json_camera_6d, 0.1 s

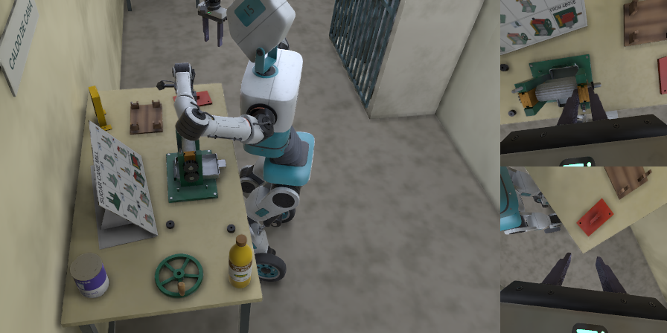R -168 -574 2106, -4 68 73, -85 -41 33, 62. L -252 -164 1839, -4 68 73, -16 -73 67, 23. Base. Camera 2251, 4 -68 -73
{"right": {"position": [-0.168, -0.574, 2.106], "rotation": [-0.528, 0.608, -0.594, -0.848, -0.411, 0.333], "gripper": 0.062}, "left": {"position": [-0.252, -0.164, 1.839], "rotation": [-0.986, 0.093, -0.136, -0.160, -0.728, 0.666], "gripper": 0.023}, "base": [0.000, 0.000, 0.000]}

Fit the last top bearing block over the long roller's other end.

{"right": {"position": [-0.168, -0.574, 2.106], "rotation": [-0.528, 0.608, -0.594, -0.848, -0.411, 0.333], "gripper": 0.062}, "left": {"position": [-0.252, -0.159, 1.844], "rotation": [-0.986, 0.092, -0.136, -0.160, -0.729, 0.665], "gripper": 0.018}, "base": [0.000, 0.000, 0.000]}
